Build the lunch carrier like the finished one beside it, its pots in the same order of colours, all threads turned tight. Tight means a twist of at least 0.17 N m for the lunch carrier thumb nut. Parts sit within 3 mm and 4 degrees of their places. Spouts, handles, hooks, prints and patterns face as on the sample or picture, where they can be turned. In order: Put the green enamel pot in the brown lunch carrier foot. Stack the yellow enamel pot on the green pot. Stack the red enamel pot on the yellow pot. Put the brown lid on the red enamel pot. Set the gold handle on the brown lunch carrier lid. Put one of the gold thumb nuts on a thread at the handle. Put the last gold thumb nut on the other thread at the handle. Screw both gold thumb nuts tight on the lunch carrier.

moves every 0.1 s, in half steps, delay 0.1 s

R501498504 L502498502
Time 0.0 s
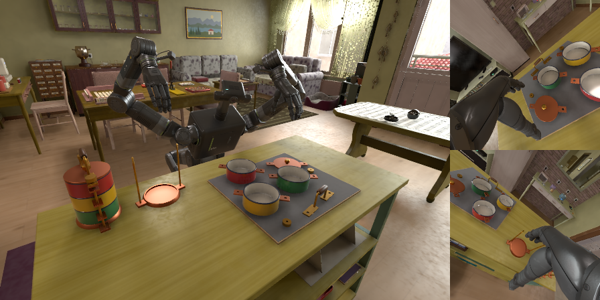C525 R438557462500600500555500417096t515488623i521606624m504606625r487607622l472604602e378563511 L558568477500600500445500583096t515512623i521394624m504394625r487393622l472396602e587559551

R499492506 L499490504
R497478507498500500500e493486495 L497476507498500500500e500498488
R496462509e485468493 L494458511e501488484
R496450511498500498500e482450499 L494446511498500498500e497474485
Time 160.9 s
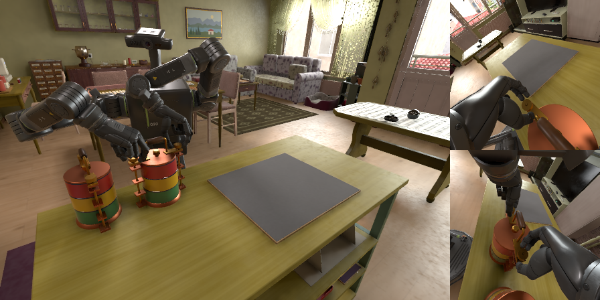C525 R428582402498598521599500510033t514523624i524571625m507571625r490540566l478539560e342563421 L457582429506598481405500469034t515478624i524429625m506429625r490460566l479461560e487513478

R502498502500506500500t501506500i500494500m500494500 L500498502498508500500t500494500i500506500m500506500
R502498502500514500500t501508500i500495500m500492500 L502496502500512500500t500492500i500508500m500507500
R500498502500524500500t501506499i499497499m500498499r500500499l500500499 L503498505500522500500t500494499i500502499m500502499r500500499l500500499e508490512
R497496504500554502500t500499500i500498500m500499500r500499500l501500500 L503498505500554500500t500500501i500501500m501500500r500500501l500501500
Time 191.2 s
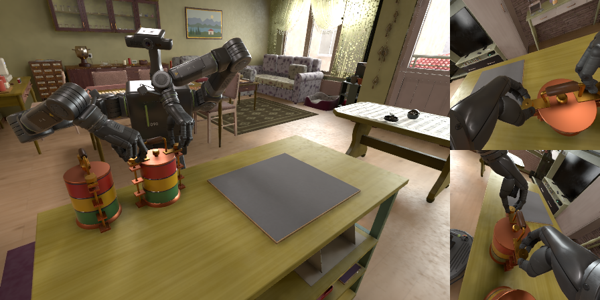C525 R428582402498598521599500511017t514531623i524564624m506564624r490540560l479540554e343564421 L457583429488598484420500560016t522469624i523436625m505441623r490460560l479461554e508513487

L502502498500568502500t495462480i498522491m500512495r500499498l500499498e570534529
L500502500498540502500t494462481
Rr500501499l500501498 L500500500500520500500t492463482i497521492m500511496r499499498
L500500502500508500500
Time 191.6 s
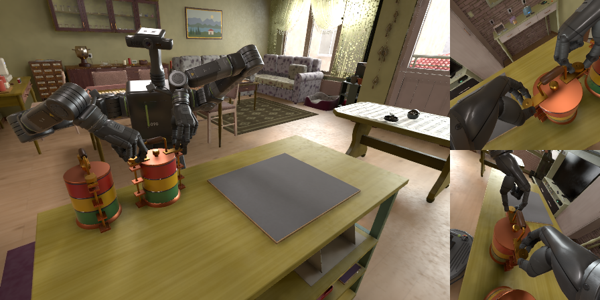C525 R428582402498598521599500511017t515532623i524564624m506564624r490541558l478541552e343564421 L458583429482598489448500586015t523469624i526436625m505441623r491459557l479460552e521519493

Lt491465483i496519493m501510496r499499499l500499499
Rr500501499 L500502502t490467484m501509496
Lt490468485i497519493r500498499l500499499
Rt504527488i497486495m499488495 Lt497476491i497514496m500508497
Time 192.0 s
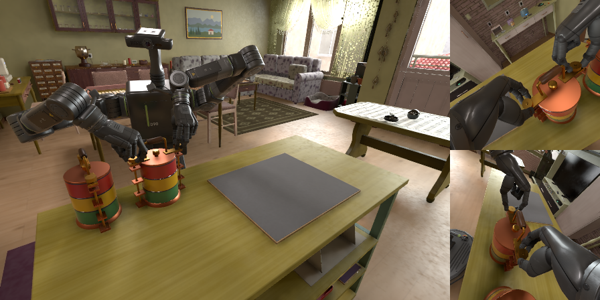C525 R428582402498598521599500511017t515532623i525564625m506564624r490542556l478541551e343564421 L457583429482598489450501587017t518469624i525436625m505438624r490458556l478459551e522519494

R502502502t501510498i499495499m500496499 L502500500t501492498i498504499m500505499r500501500
R502498502t500499500i500501500m500501500r500499501 L502498500t505501500i500499500m500502500l500501501
R502496502t500499500i500501500 L500496502t504501500i500498500m500501500
Rt500499500i500502500m500502500 L500496502t503501499i500498499m500500499
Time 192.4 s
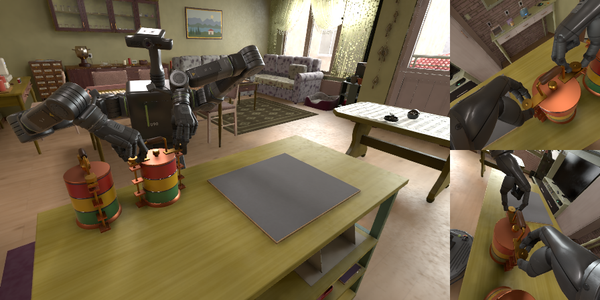C525 R428582402498598521599500511021t515529624i525565625m506566624r490542557l478541551e343564421 L457582429482598490450500587020t520471624i525435625m505437624r490459556l478459551e522519493

Rt500499500i500502500m500502500 Lt502501499i500497499m500499499
Rt500495500i500505500m500505500r500500501l500499501 L500496502t500505500i500494500m500495500r500500501l501500501
Rt500493500m500505501r500499504l500499503 Lt497507501m501491501r500500504l500500503
Rt500495500i499502500m500503501 Lt495505500i499498500r500501503l501501503
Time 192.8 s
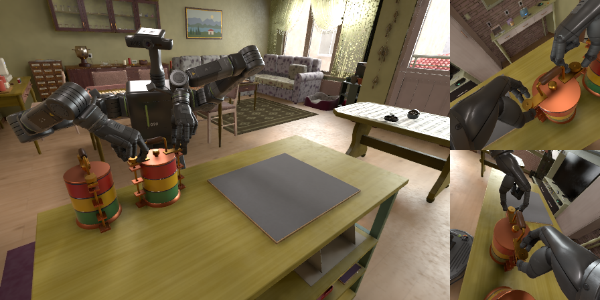C525 R428582402498598521599500511028t515526624i525569625m506569624r490541558l478541551e343564421 L457582429482598490450500587028t521475624i525430625m505434624r490459557l478459552e522519494

Rr499501505l501499506 Lt495502500i499500500m501497501r500501506l501503504
Rr500500505l500500504 Ll501502503
Ri500501501r500500504l500500503 Lt498499500r500500504l501501503
R499496504t500500501l500500502 L499498504r500500502
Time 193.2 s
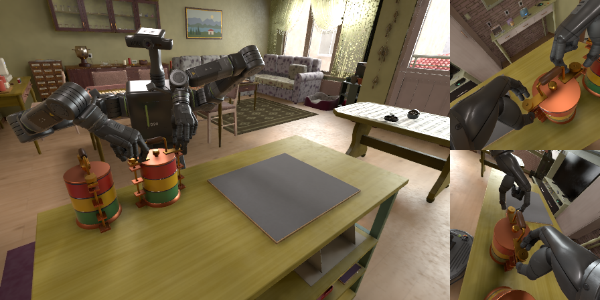C525 R428582402498598521599500511033t515522624i524570625m506571625r490541564l478540557e343564421 L457582429482598490450500587034t516478624i524429625m506429625r490460563l479462557e522519494

Rr500500501 Lr500500502
Ll500499501
Rl501500501
Lr500500501l500499501
Rl500499501
R502498502500502500500t500507500i500493500m500495501 L500498502t500495500i500505500m500505500
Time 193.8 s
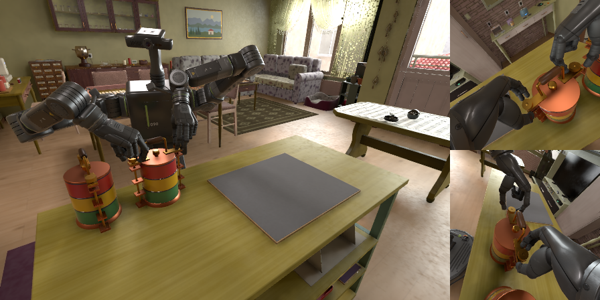C525 R428582402498598521599500511034t515522625i524571626m506571625r490540566l479540559e343564421 L457582429482598490450500587033t515477624i524429625m506429625r490460566l479461559e522519494

R502500500500504500500t500512500m500490501 Lt500490500i500510500m500510500
R502500500500506500500t500506499i500493499m500490500 L500496502t501491498i499504499m500504498r500500499
R502500502500508500500t500503499i500493499m500497499 Lt500501500i499500500m500501500r500499500
R500500502500508500500t502516494i499491497m499493496r500500499l501500499 L500500502t501491498i499506499m500506498r500500499
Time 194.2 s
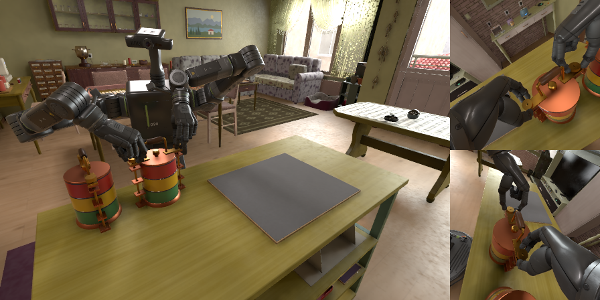C525 R428582402498598521600500508022t514528625i524565626m506565626r490540566l478539560e342564421 L457582429482598490450500587022t515471624i524434625m506434625r490460566l479461559e522519494

R498502502498508500500t504532487i497486495m499487493r500500497l501500497 L500504502t502475491i499515496m500514495r500500497l500500498
R498502502498524500500t505537483i497483493m499483492e478494508 L500506502t505461482i498521492m499520491l501500497
R498502502500556500500t506539481i497481492m499481491r500500497l501500497 L500506502t505461481i497520492m499520491r500500497
R500502502500580500500t508540480i497480492r500500497l501501497 L500506502i496520492r500500497l501499498
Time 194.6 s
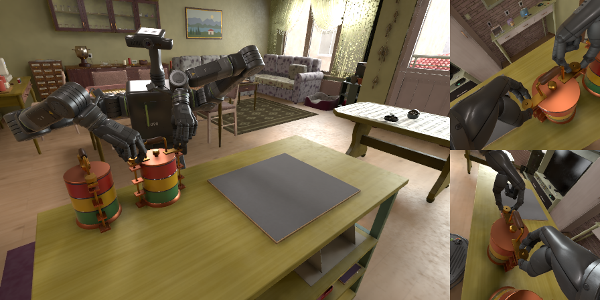C525 R428582402501598521600500495017t512531623i525562625m506565625r490540563l479539557e340564422 L457582429482598489450500587017t516469623i525437625m505437624r490460563l479461557e522519493

R499502504500590500500m500480490 Ll500500498
R501502504500592500500t513538481r500500497l500500498 Lr500500497l500500498
R501500504500592500500t516536482l500500498e481470513 L502506502t504464483i497519493m500518492l500500498
R502500502500576500500t517534484i494484494r500501497l500500498 Lt504466484i497518493m500517492r500499497l500499498
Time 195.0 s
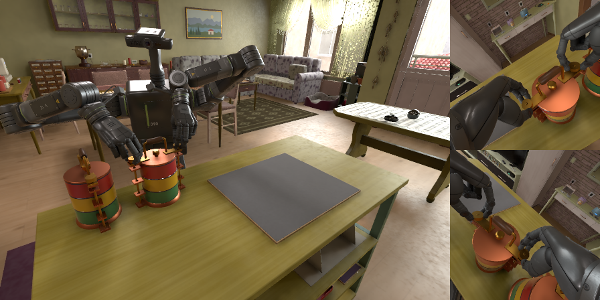C525 R428583403513598516578500438014t505534622i527559624m508566625r490540560l479539554e330560427 L457582429482598489450501587017t516469624i524437625m505437624r490460560l479460555e522519493

R502500502500546500500t520532485i494487494l500501498 Lt503468486i497517494m500516493l500499498
R500500500500522500500t521531487i495487495m497479491 Lt503469486r500499498l500499498
R500500500t522530487m497480491r499501499l500501499 Lt503470487i497516494m500515494r500499498
R500500500500504500500t522530488i497487495r499501499l500501499 Lt502471488m500514494l500499499
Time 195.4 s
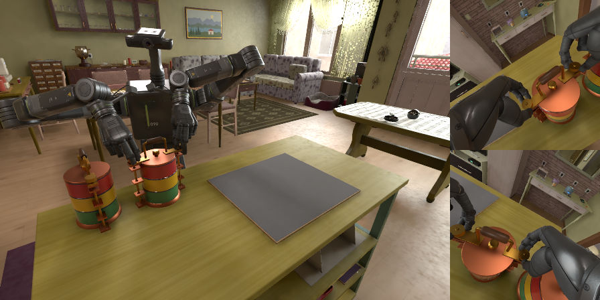C525 R428582403517598512557500418015t505533622i525560625m506566625r491541557l479540552e330557427 L457582429482598489450501587017t516469624i525437625m506437624r490459557l478459552e522519493

Rt521529488m499482492 Lr499499499l500499499
Rt520529488m500483493r500501499l500501499 Lt502472489i497515495r499498499
Rt514523492i497490496m500488495 Lt501479492i497511496m499511496r500499500
R500498502t502508498i499496499m500496499 L500502502t500492498i499504499m500504499
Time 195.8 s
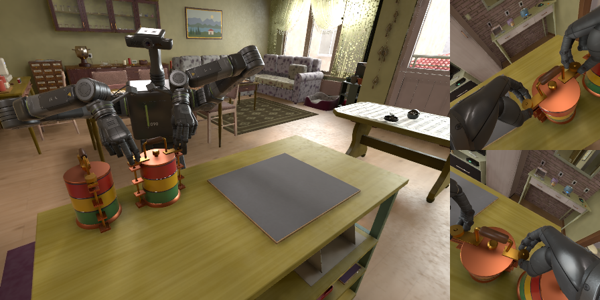C525 R428583403517598512557500418017t513531624i525561625m505565625r490542556l478542551e330557427 L457582429482598489450501587018t516469624i525437625m507437625r490457556l478458551e522519493

R498496500t496500499i500501500m500501500r500499501l500499501 L500498502t500501500i500499500m500499500r501501500
Rt497500499i500501500m500502500 L499496504t500501500r500501500
R498494500t498499500i500502500m500502500 Lt500501500i500498500m500498500
Rt499499500i500502500m500502500 Lt500502500i500498500m500498500
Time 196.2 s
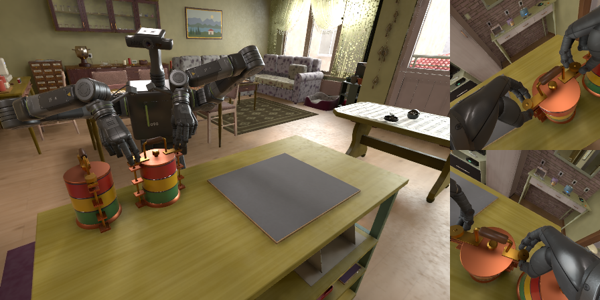C525 R428582402517598512557500417021t510529623i525563625m505567625r490541557l478541552e330557427 L457582429482598490450500587022t516472624i525435625m506435625r490458556l478458551e522519493

Rt500495500i500506500m500505500r500500501l501500501 Lt500506500i500495500m500495500r500501502l500501501
Rt503494500i499508500m500506500r500499504 Li499494500m500493500r500502503l501502505
Rt504495501m501503500r500499503l501499505 Lt499504500i499496500m500496500r500501505l500501503
Rt504498501i499502500m501500500r500499506 Li499499500m500499500l501501505
